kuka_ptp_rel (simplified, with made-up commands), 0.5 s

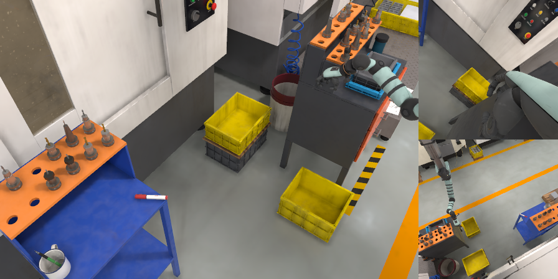R joints 14 32 84 -49 -73 24, 629 -46 83, 4 -7 -100, 98 22 2, 19, tips 16 23 108, 23 70 109, 5 43 74, -11 40 66, -27 38 59. Torso joints 251. Base. Camera 7 1351 1241, 50 -46 -74, -69 -73 -1

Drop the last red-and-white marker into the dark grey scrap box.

PTP_REL {A1 -0.48, A2 1.02, A3 -1.89, A4 1.40, A5 0.30, A6 -1.36}
